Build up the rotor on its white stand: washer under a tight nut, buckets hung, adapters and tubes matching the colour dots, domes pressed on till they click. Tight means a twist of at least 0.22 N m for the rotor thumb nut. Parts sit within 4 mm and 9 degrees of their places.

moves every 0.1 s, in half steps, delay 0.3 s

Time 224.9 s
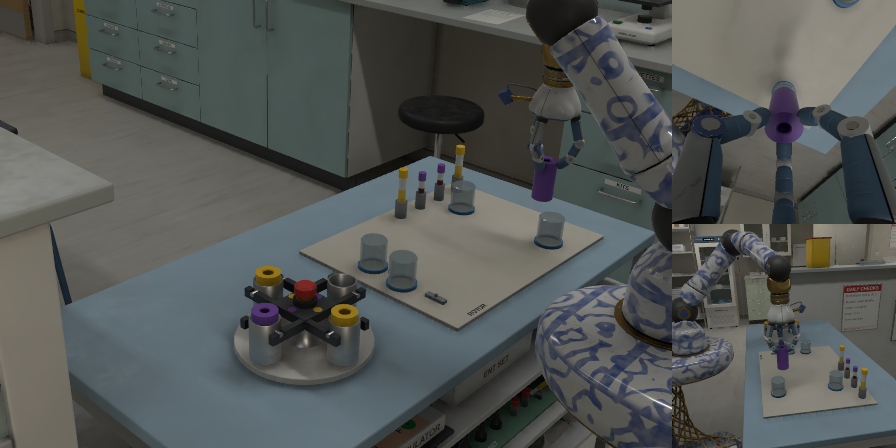C526 R598646620500600500571500571032t500476645i520512646m479512645e576561544

R413488432e488494428
R413490432e489498430
R413492432e490502433
R413496432i461476467e491506436
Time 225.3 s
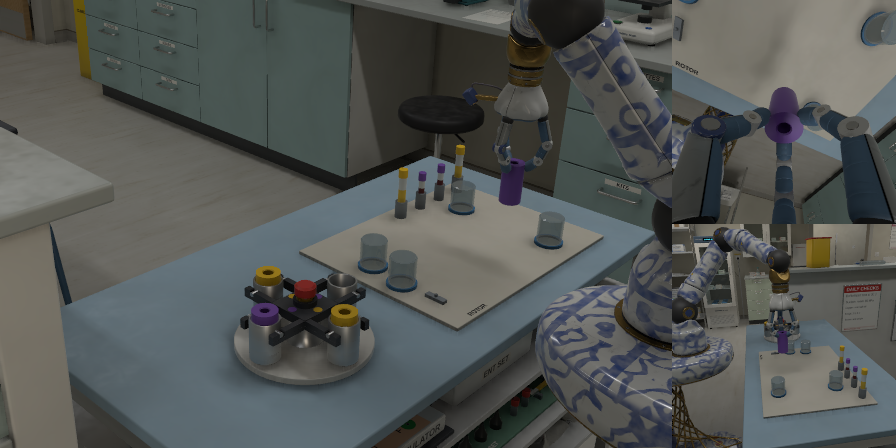C526 R579643606500600500571499570032t500476645i520512646m479512645e573559526

R413498432e491508440
R413498432e491510445
R414500430499500502500e490514447
R413500432e490516451
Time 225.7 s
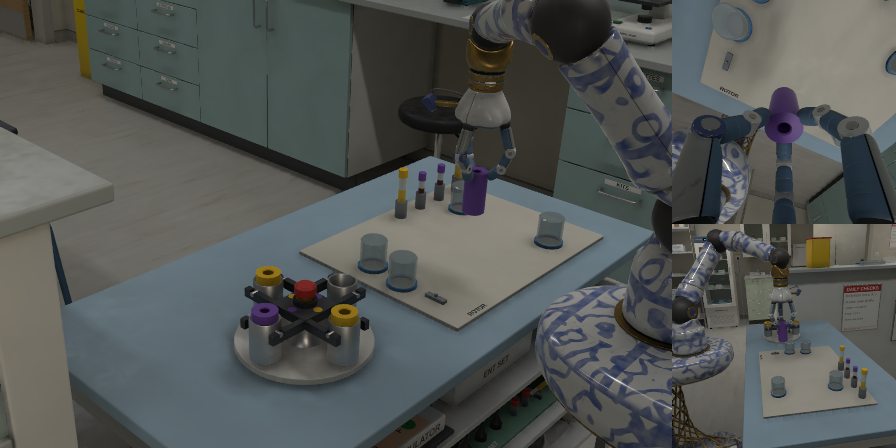C526 R559641591501600500571499570032t500476645i520512646m479512645e571560512

R414502433e489520457
R413504432e489522462
R413506432e488524465
R414508433e484524468
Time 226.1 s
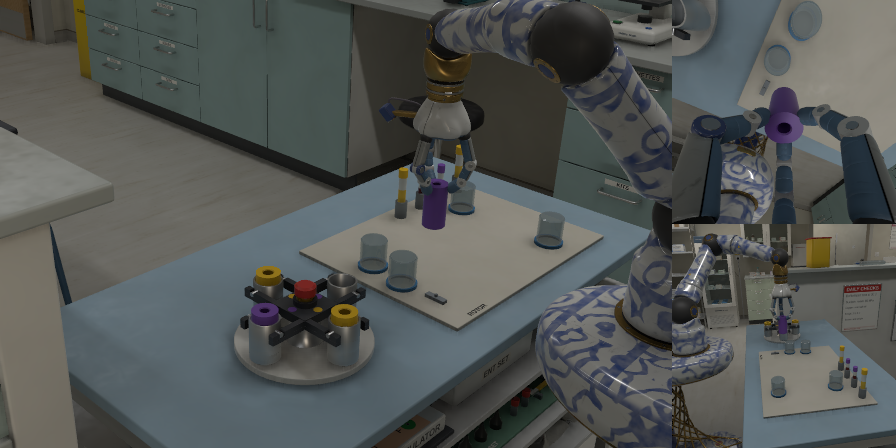C526 R540642576500600500571499570032t500476645i520512646m479512645e568564500

R414512433e482526472
R416514434e482530478
R424514440e482530482
R437516450e484526488
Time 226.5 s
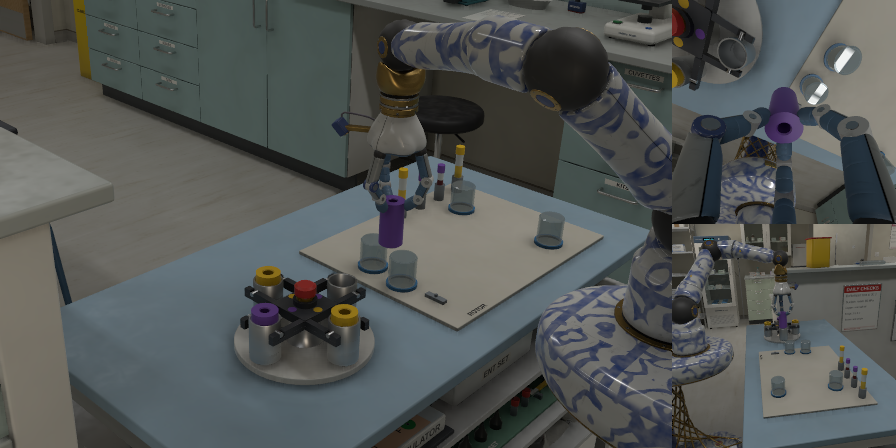C526 R521644561501600500571499570032t500476645i520512646m479512645e565570493

R457516469e487518494
R476514484e493512497
R491508496e496504498
R498502499499500502500
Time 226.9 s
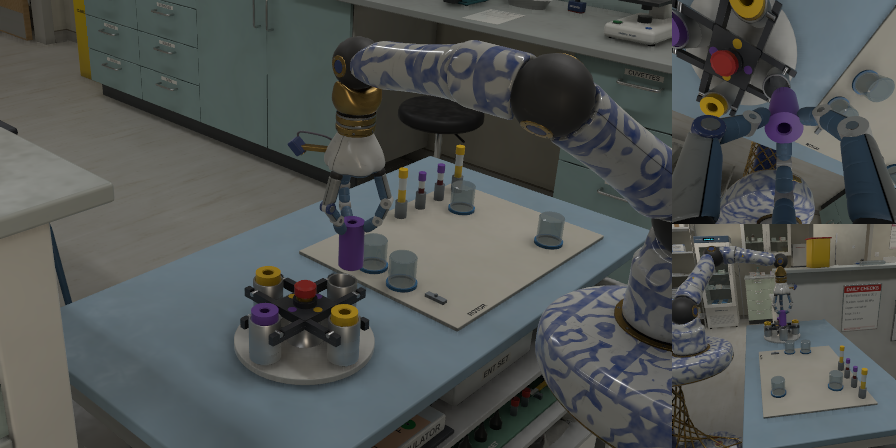C526 R507647551501600500571499570032t500476645i520512646m479512645e561576489

hold
hold
hold
hold
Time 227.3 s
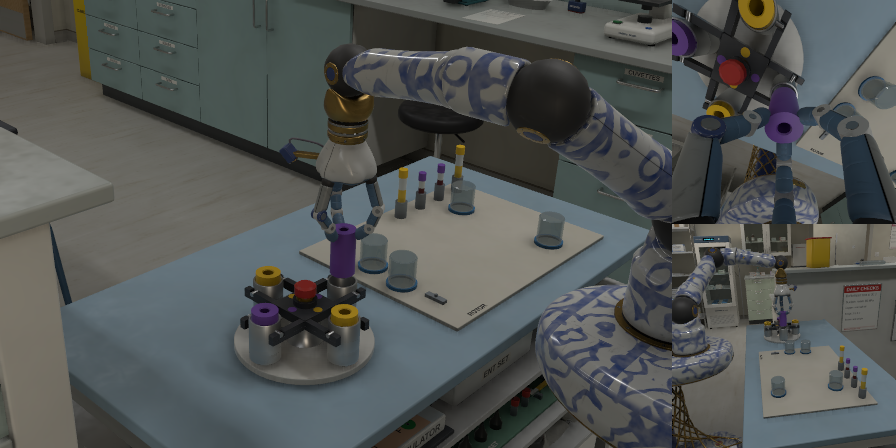C526 R505648550500600500571500570032t500476645i520512646m479512645e560576489

R502500501
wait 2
R501506498
R501516498
R503530499
R502542501
R500548500
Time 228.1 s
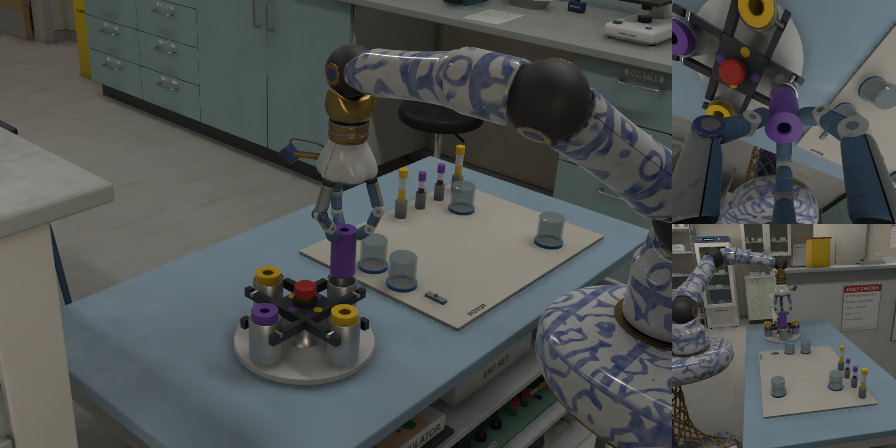C526 R506649550500600500571500570032t500476645i520512646m479512645e560577489

R500548500
R500546500e486524496
R500544500
R500534500
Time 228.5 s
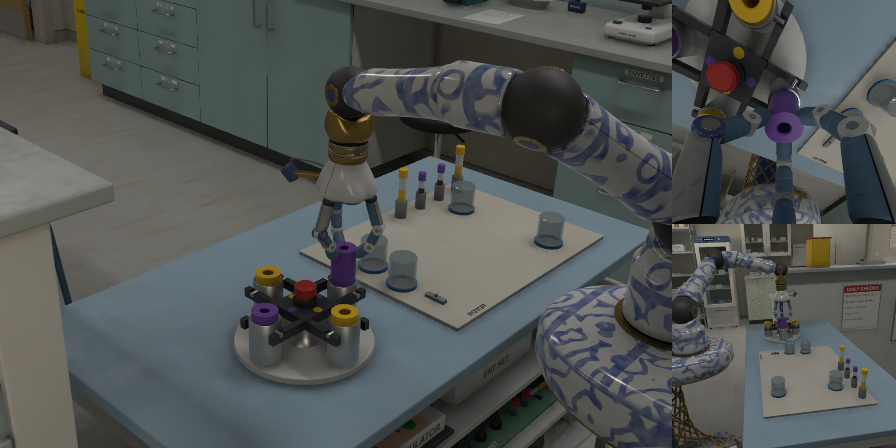C526 R506659550500600500571500570032t500476645i520512646m479512645e558580489

R500518500
hold
hold
hold
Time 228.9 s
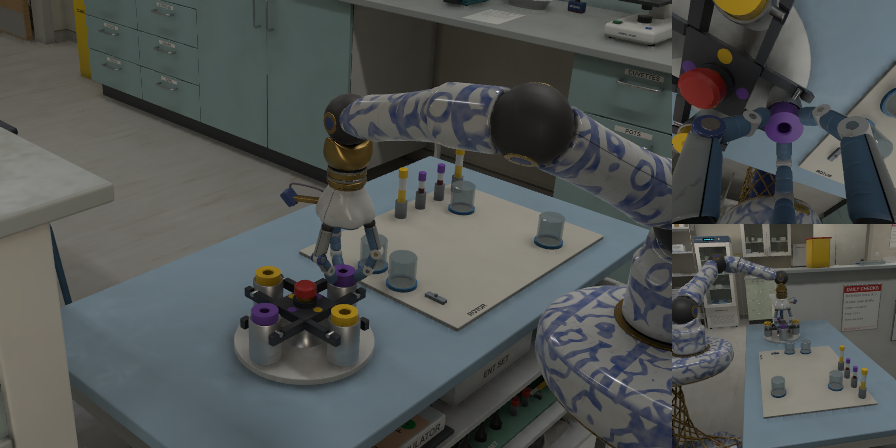C526 R506668550500600500571500570032t500476645i520512646m479512645e556583488

Rt500518492i478486487m523487488
R500500500t500499500i499500500m501500500
Ri501500500m499500500
Rt500499500i501501500m499501500
Rt500499500i501501500m499501500
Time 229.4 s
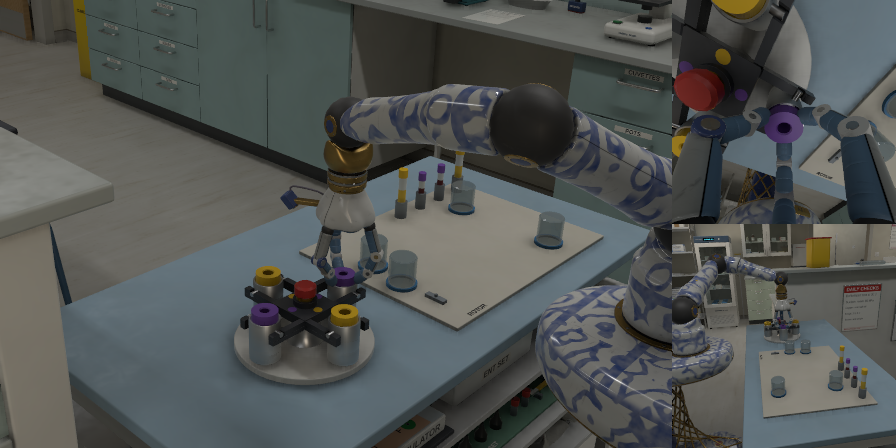C526 R506668550500600500571500570033t500475645i521512646m479512646e556583488

Rt500498500i501501500m499501500
Rt500493500i506503500m494503500
Rt500493500
Rt500496500
Rt500499501
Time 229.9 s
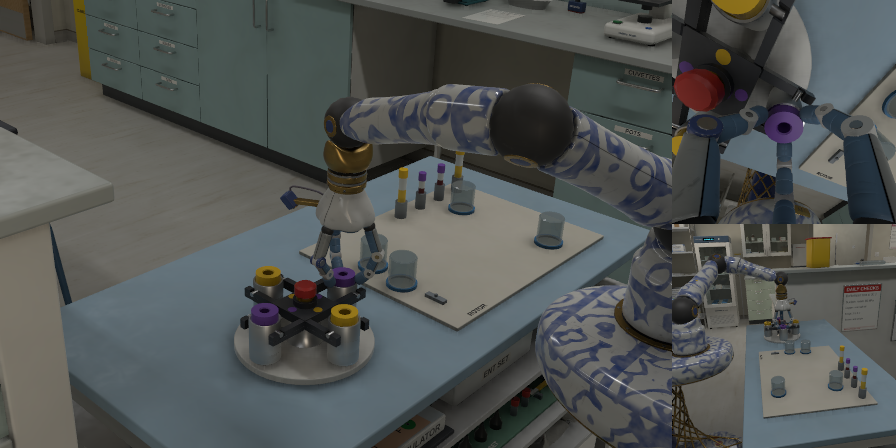C526 R506668550500600500571500570041t500471646i524514646m476514646e556583488

Rt500500501
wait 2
R503486504
R506472512t500503500i498499500m501499500
R518458533502500501500t500505500i496498501m503498501
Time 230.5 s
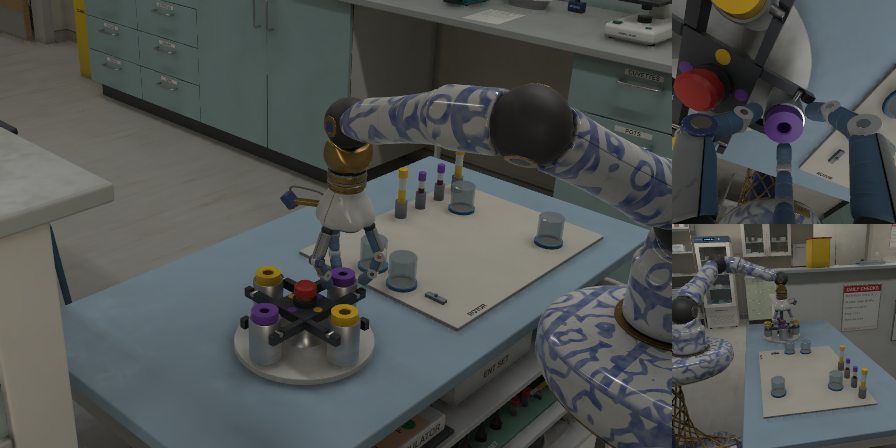C526 R506668550500600500571500570051t500467647i529517646m471517646e556583488

R528452558t500505500
R538456578504500502500t500505500i496498500m504498500e502480534
R542464589506500501500t500504500i496497500m505497500e498486537
R545472592506500501500t500505499i493496498m506496498e496486545
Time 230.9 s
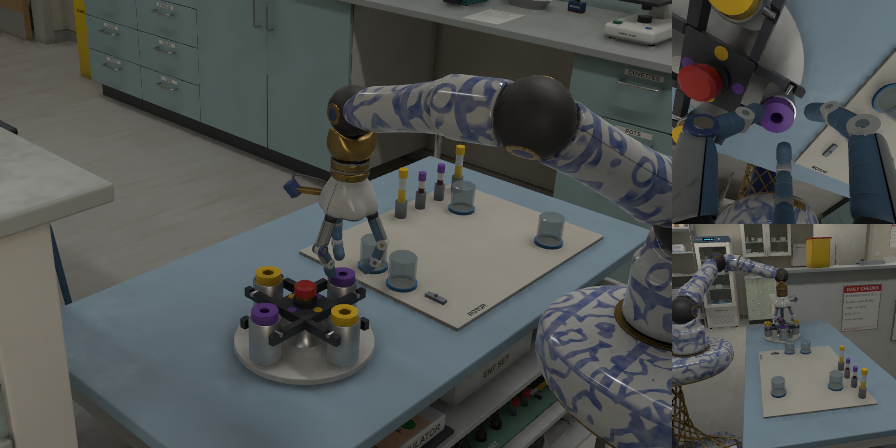C526 R508661555499600501571500570046t500470647i527515647m473516647e558579492

R548478596506500501500t500514494i482489491m518490492e496488551
R548484596506500501500t500503499i496498499m503498499e495492553
R548486596506500501500t500496502i504503502m497502502e496494556
R548488596506500501500e497496558
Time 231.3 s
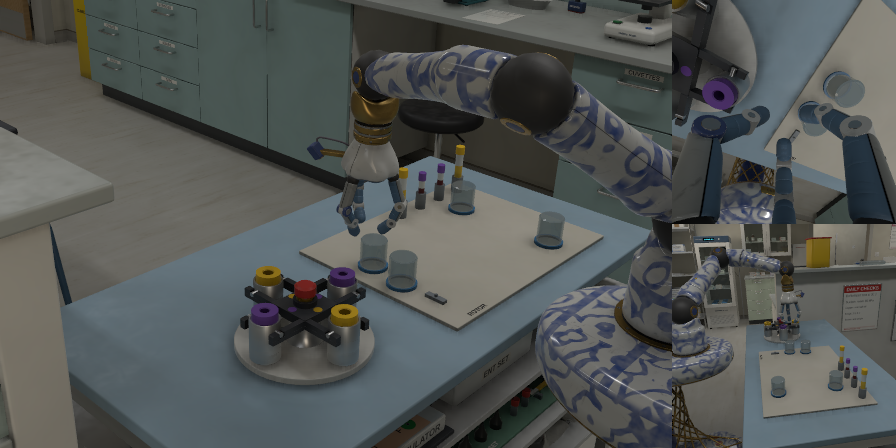C526 R518653574498600504571498570032t500476646i521512646m479512646e557575502

R548490596505502503500e496500560
R548494596505502503500
R548496596508500502500
R548496596508500502500
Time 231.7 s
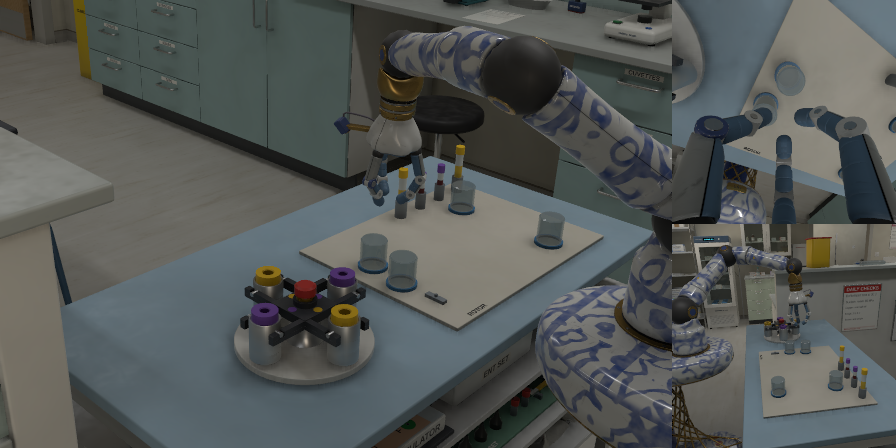C526 R529651595497600508571496570032t500476647i520512646m479512646e556575515

R548496596506500501500
R548498596506500501500e506514571
R548498596507500503500e508518572
R548500596507500503500
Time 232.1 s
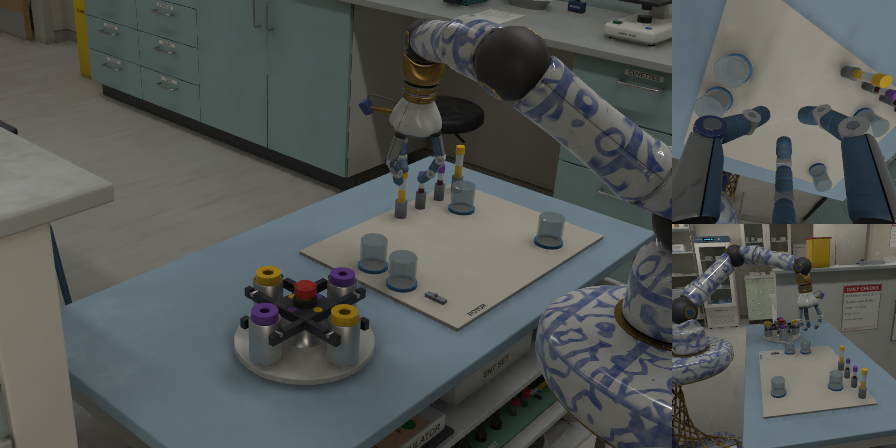C526 R539650616496599512572494570034t500475647i521513646m479512646e557576531

R548502596508500502500
R548504596508500502500
R547504597507500503500
R547506597507500503500e533532580
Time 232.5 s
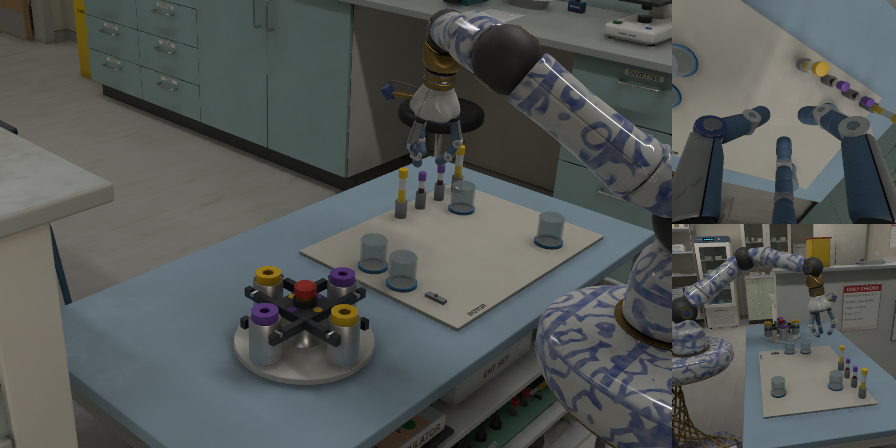C526 R550650638495599516572492569034t500475647i521513647m479512646e560580548

R548508596507500503500e536538579
R546510595507500503500
R546512595507500503500
R540514583507500503500
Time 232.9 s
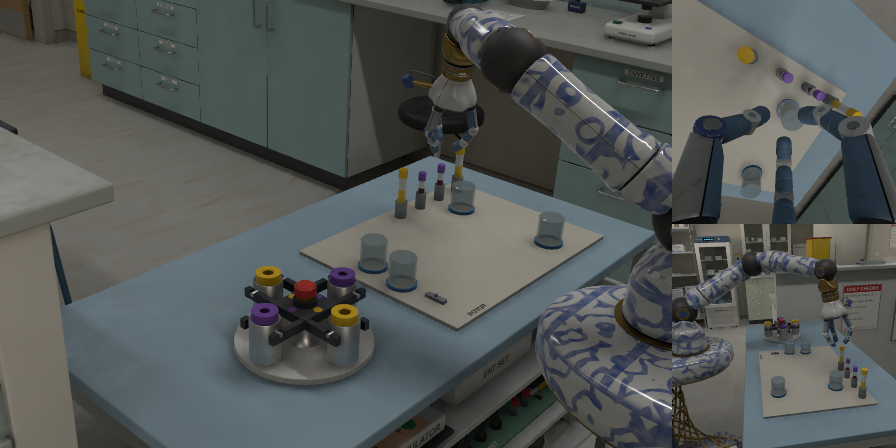C526 R561651659494598520572490569034t500475647i521513647m479512646e568587566

R532516568
R521516545504500502500
R511514527504500502500
R504506511
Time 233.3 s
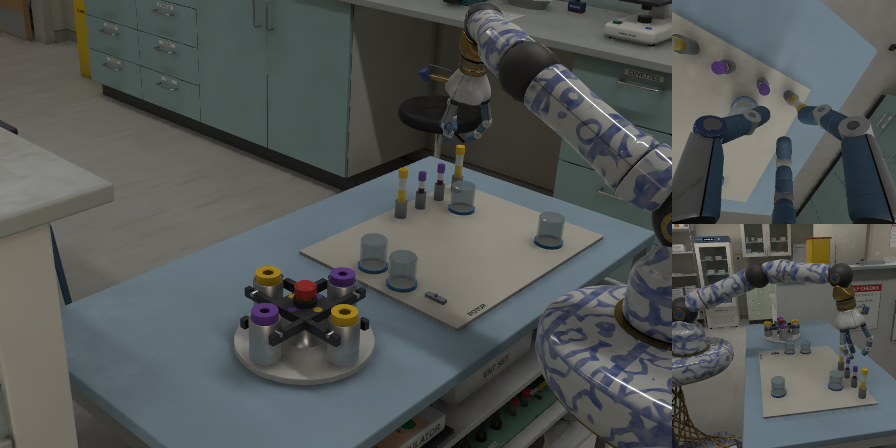C526 R571654678492597524572489568034t500475647i521513647m479512646e581596583

R499502502
hold
hold
hold
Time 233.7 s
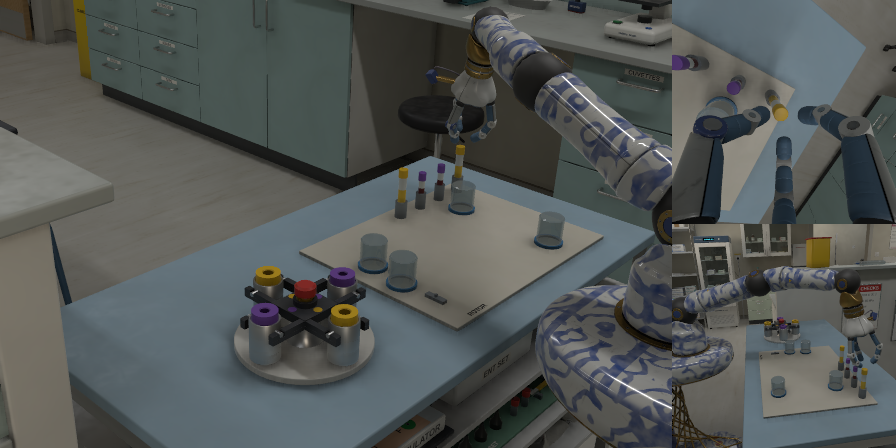C526 R574656683492596525572488568034t500475647i521513647m479512646e584599585

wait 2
R497500501
hold
R500500500
hold
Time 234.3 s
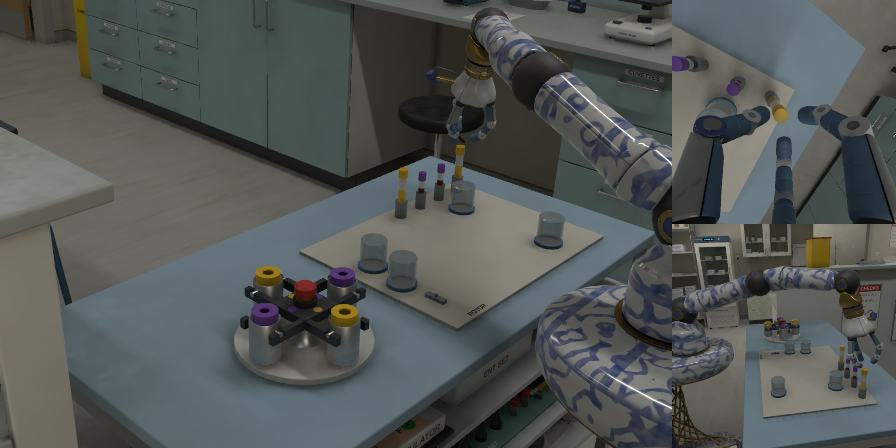C526 R573656683492596526572488568034t500475647i521513647m479512646e584599585

hold
R502508501
R503518504501498498500
R501528503
R500534500
R500526500
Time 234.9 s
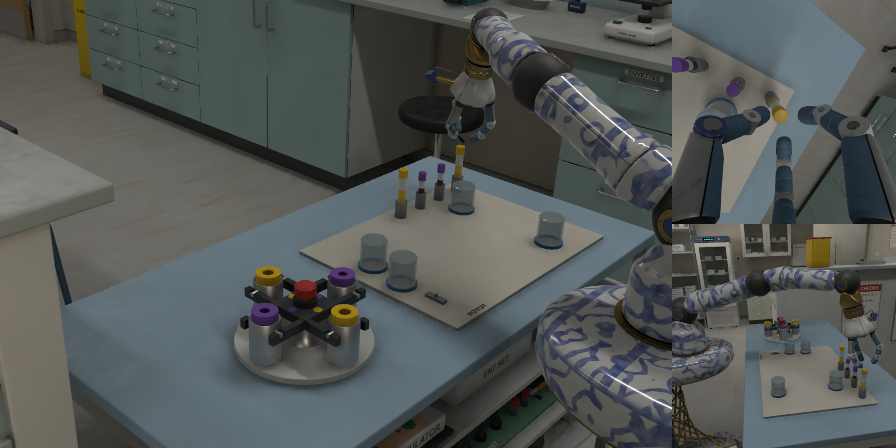C526 R573657683492596526572488568034t500475647i521513647m479512646e584600586

R500514500
hold
hold
R500500500t500504500i498498500m502499500
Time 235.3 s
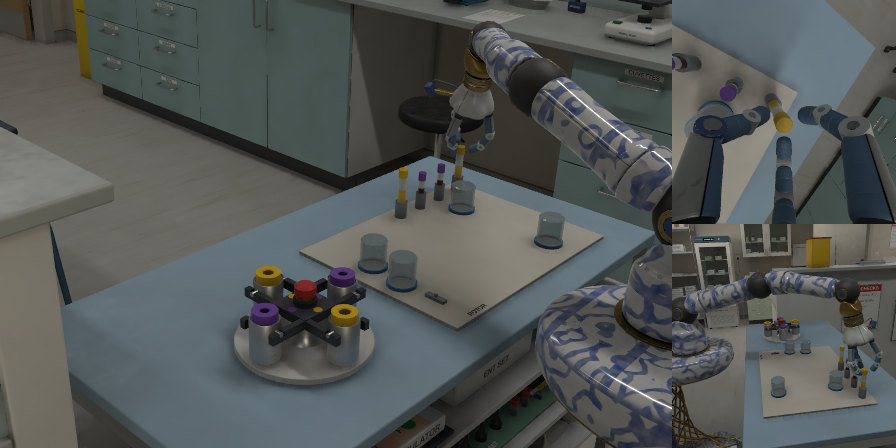C526 R573663684492596526571487569034t500475647i521513647m479512646e582602586

Rt500506500i496497500m504498500
Rt500506500
Rt500506500i496498500m504498500
Rt500506500i496498500m504498500
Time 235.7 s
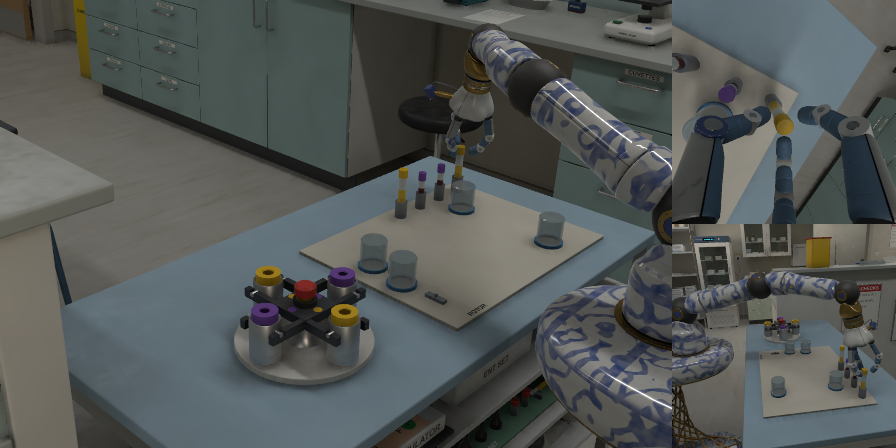C526 R573664684492596526571487569030t500478647i520511647m480512647e582602586

Rt500506500i496498500m504497500
Rt500506500i496497500m504497500
Rt500501499i498499500m500499500
Rt500514492i483490490m516490490
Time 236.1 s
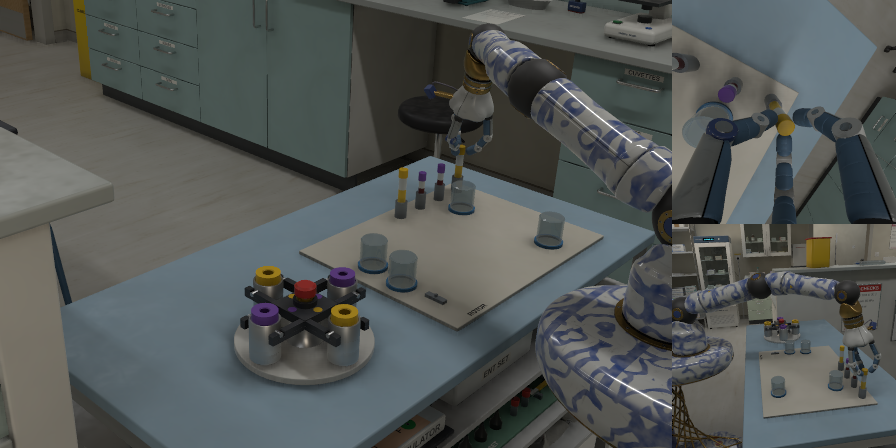C526 R573664684492596526571487569018t500485647i516509647m484509647e582602586

Rt500526482i469482475m531482475
Rt500534474i461477461m540477461
Rt500532476i462478463m539478463
hold
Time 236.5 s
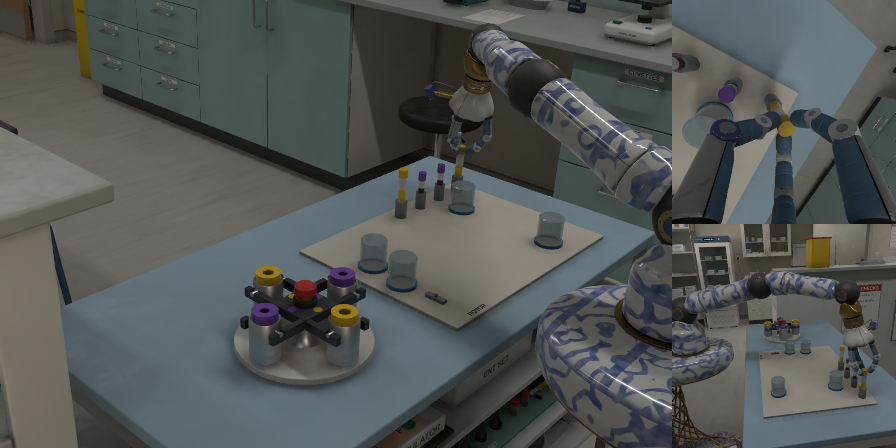C526 R573664684492596526571487569013t500488646i513508646m486508646e582602586

Ri462479464
Rt500530478m538477463
R500496500
R500484500
R500468500
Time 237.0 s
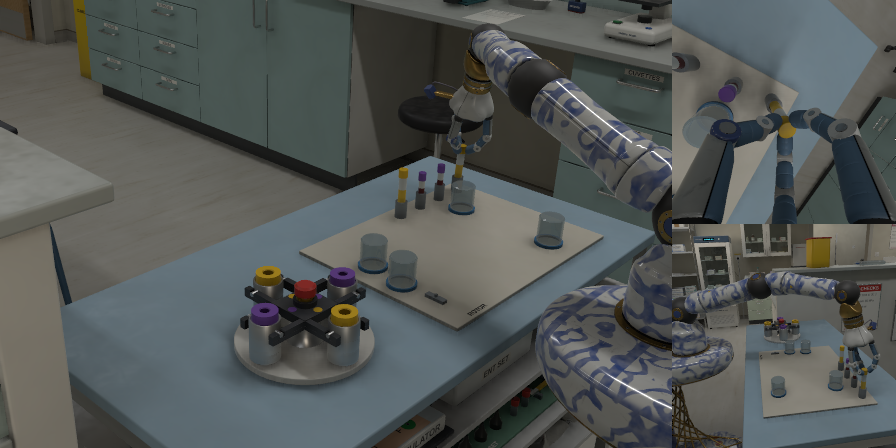C526 R573664684492596526571487569012t500489645i513507645m487509645e582602586

R499444497
R494422490e505474494
R479418470e483462474
R461426446e461448453
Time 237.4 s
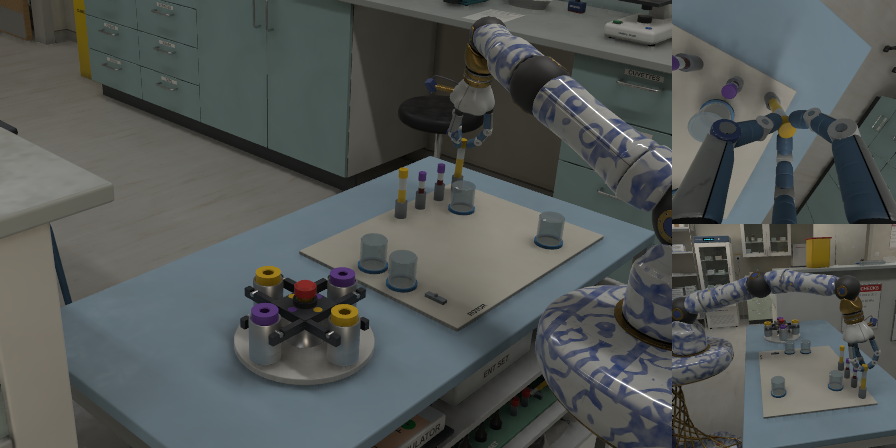C526 R573657683492596526571487569012t500489645i513507645m487509645e584599585

R450442428e447444435
R444458418498500499500i462480464e444450422
R439470414e446458419
R436476410e451464417
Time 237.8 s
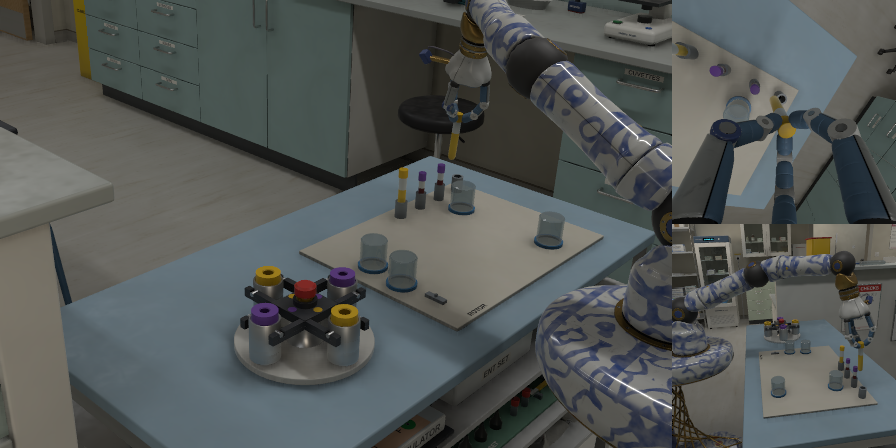C526 R566641673492596526571487569012t500489645i513507645m486509645e576588575

R437482408496500498500e457470418
R437486408
R435490409
R435494409
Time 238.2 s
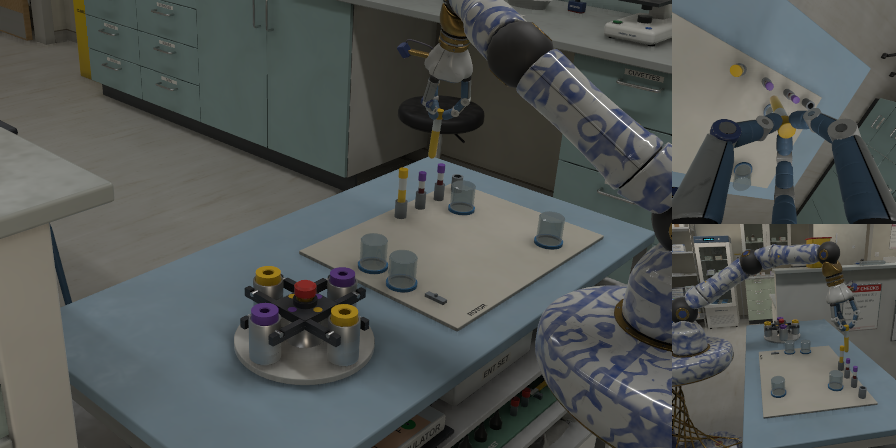C526 R552635654492596526571488569012t500489645i513507645m486509645e565580557

R435496407496502498500e476492424
R436496410e477498427
R435498409497500496500
R436500410i462481464m538476462
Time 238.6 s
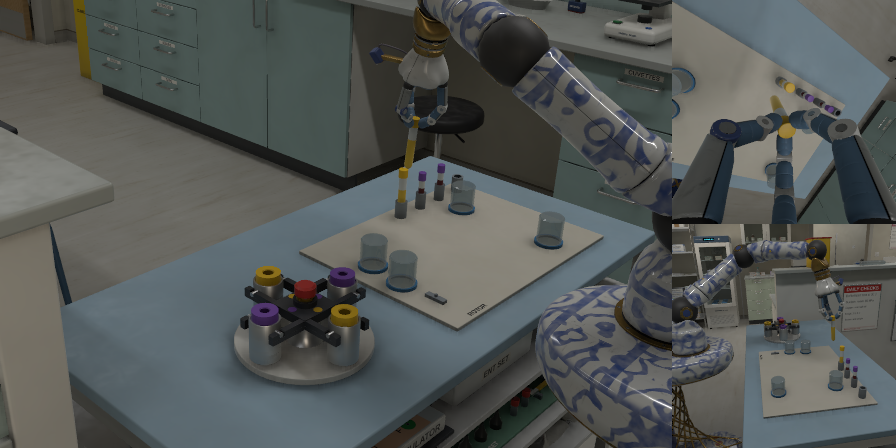C526 R538634634492597525572488569012t500489645i513507645m486509645e560575538

R436500410
R436500410e490506438
R436502410e490510442
R436504410496500498500e493510446
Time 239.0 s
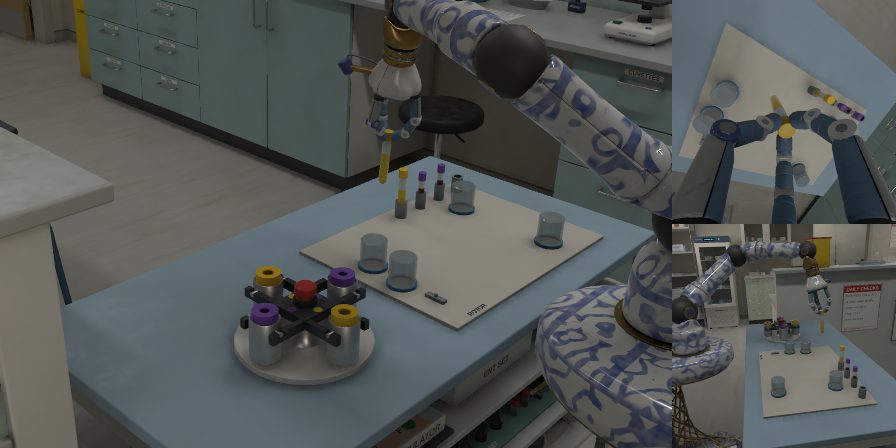C526 R523633615494597524571487569012t500489645i512508645m486508645e557575523

R436506410e493512450
R436506410t500530479i463480466m539478463e494514453
R436506410e496516458
R436508410497500501500e494518462
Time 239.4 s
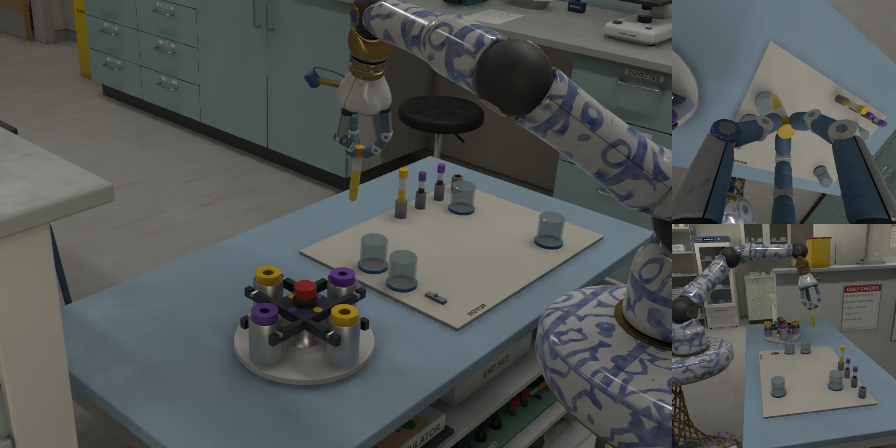C526 R509634595495597523571487569012t500489645i511508645m485507645e555577510

R436508410e493520468
R436508410498498499500t499530479m540479462e493522472
R438508411e491524478
R440510412498500499500e488526483
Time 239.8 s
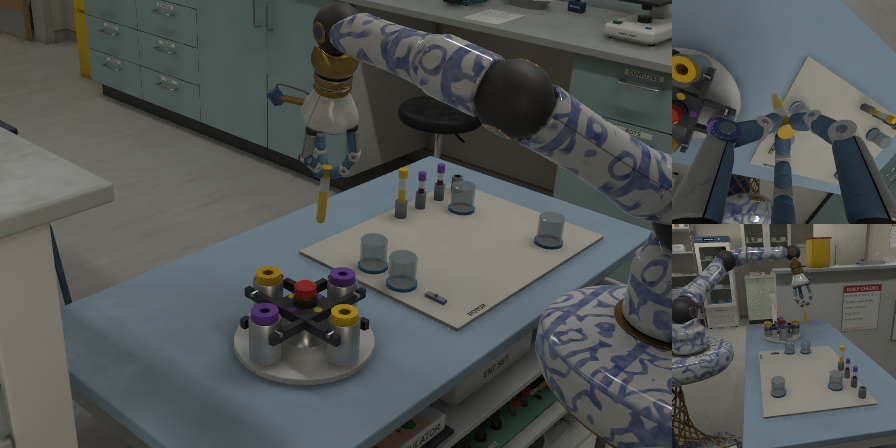C526 R494636575495597522572488569012t500489645i511508645m485507646e553581501

R445510421e489524490
R454508434497500501500e488522497
R469506454
R480504473t499530479i464479466m541480462
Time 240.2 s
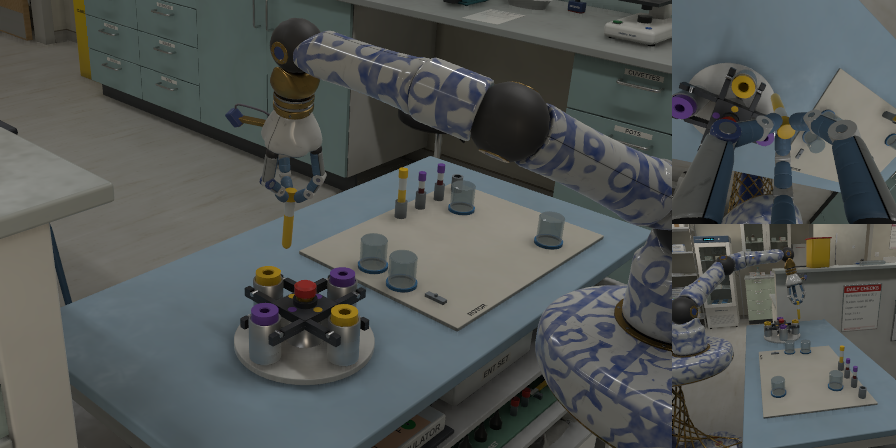C526 R481638556496597522571487569012t500489645i511508645m485507646e551587497

hold
R498500499
hold
Rt499529479
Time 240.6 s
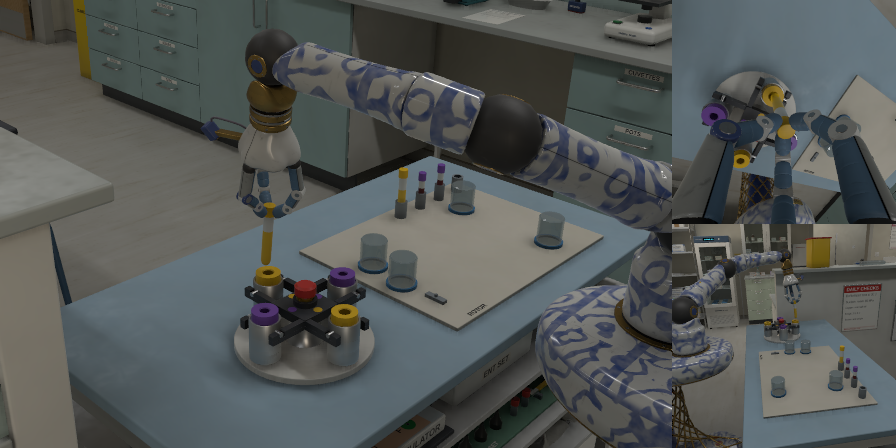C526 R476639549496598521571488569012t500489645i511508645m485507646e550590497

R500500500498500499500t499529479
R499506502495500496500t499529479
R498516504494500495500t499529479m541480461
R498534504t499529479
R499546502t498529479
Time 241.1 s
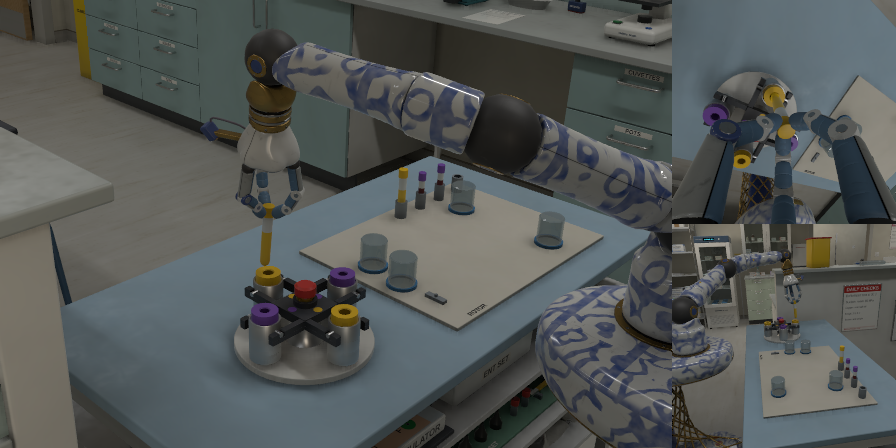C526 R476639549496598520571489569012t500489645i511508645m485507646e549590499

R501552498t498529479
R501554498t498529479
R498552499t498529480i464479467
R498548499t498529480
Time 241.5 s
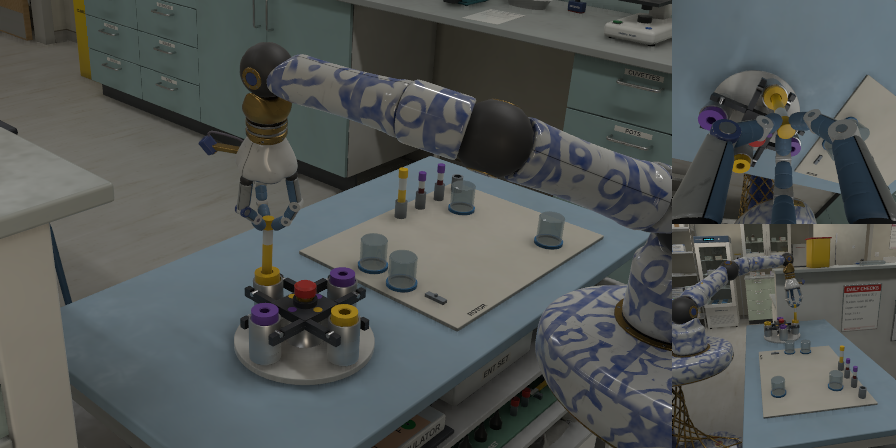C526 R475647550498598518571489570012t500489645i512508645m485508645e548593498

R500536500t498529480m541480461
R500520500t498529480
R500508500500500500500t498529480
Rt498529480
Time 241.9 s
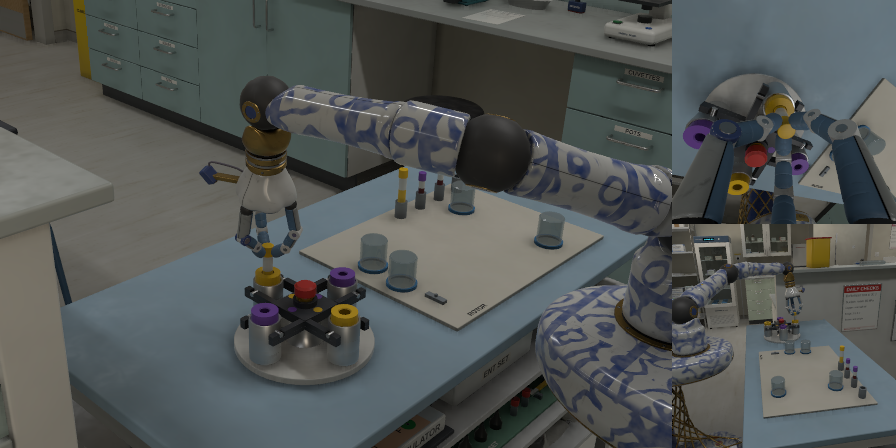C526 R475659549498598518571489570012t500489645i512507645m486508645e547597496

Rt498529480
Rt498529480
Rt499523486i471484477m534483473
Rt500508496i489494494m513494493
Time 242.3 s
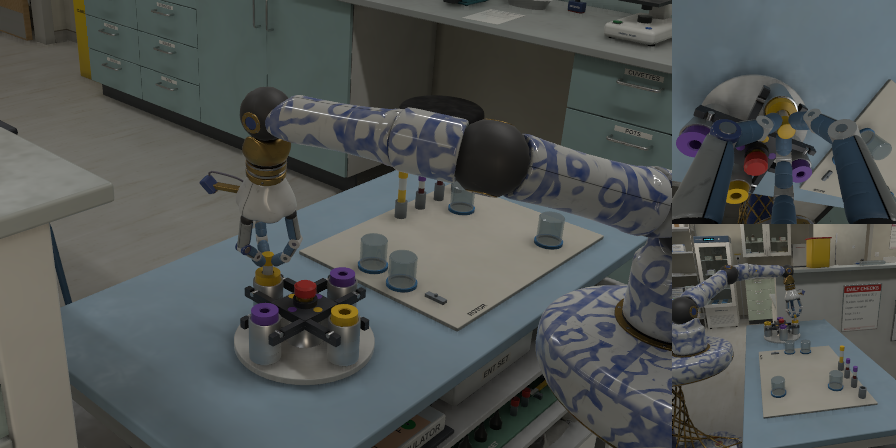C526 R475660549498598518571489570013t500489645i512508645m485508646e547597496

R501500503t500499500i500500501m500500501
Rt500499500i501500500m499500500
Rt500499500i501500500m499501500
Rt500498499i501501499m499501499
R500500500t500492500i504503500m496503500
Rt500489500i507504500m495504500
Rt500492501i506503501
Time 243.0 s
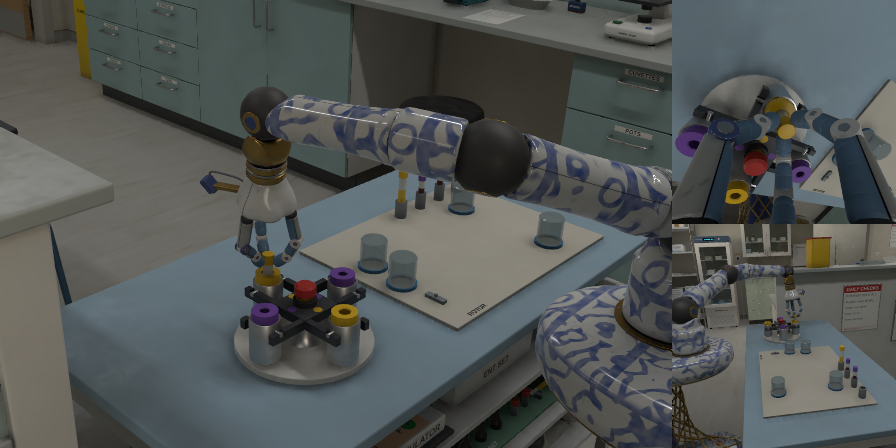C526 R475660549498598518571489570018t500486646i515509645m483509646e547597496

Ri503501501m499501500
hold
hold
hold
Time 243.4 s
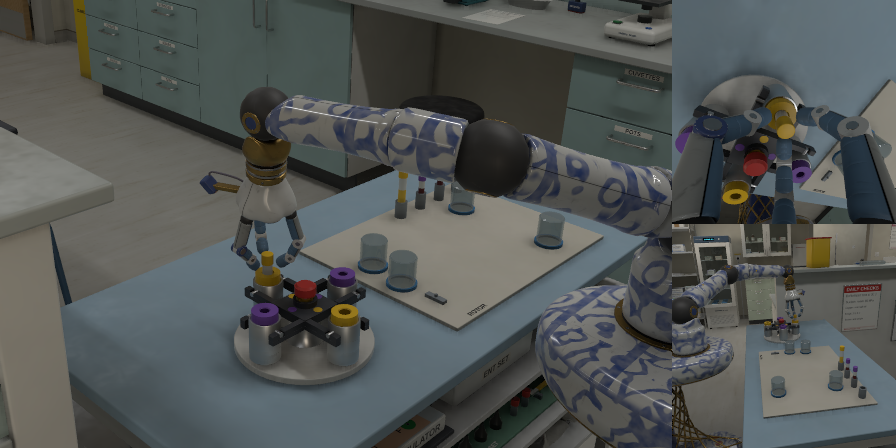C526 R475660549498598518571489570033t500476646i521512646m478513646e547597496

hold
hold
R503500499
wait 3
R500486500
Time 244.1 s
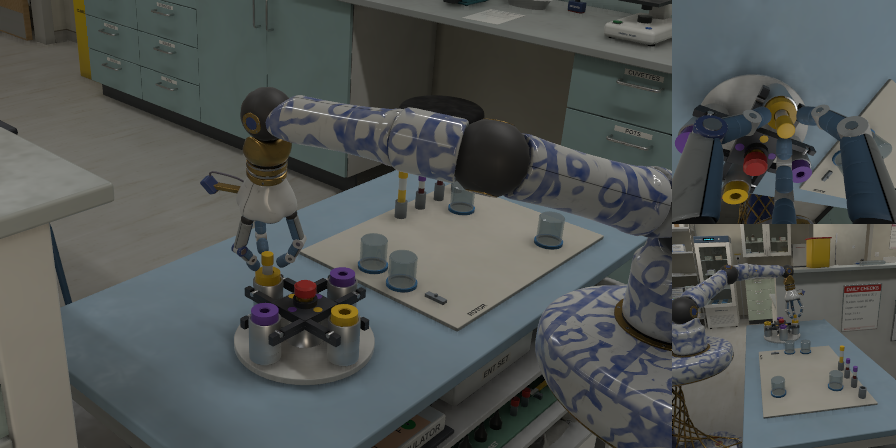C526 R476660549498598518571489570032t500476646i520512646m479512646e547597496

R501472503t500499500i501500500e501496503
R508466515
R519466529
R533470556498500499500
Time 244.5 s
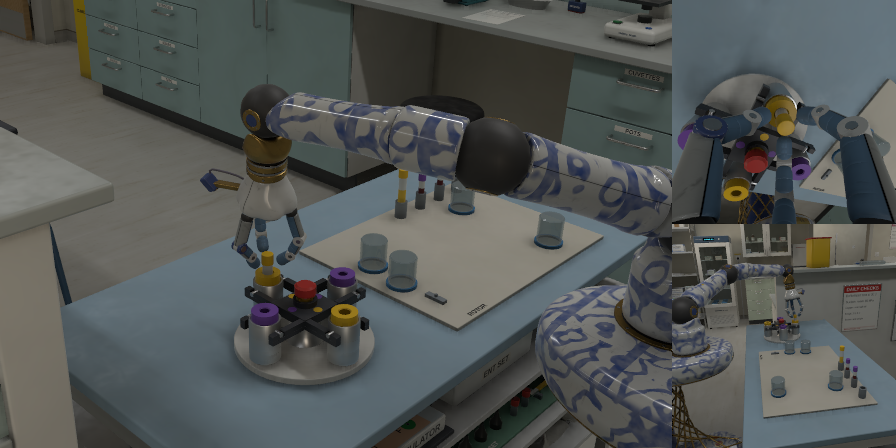C526 R476657550498598518571489570032t500476646i520512646m479512646e547596496

R546478575496500500500
R554486587
R555490590498500499500e502482534
R555494590498500499500e499488539
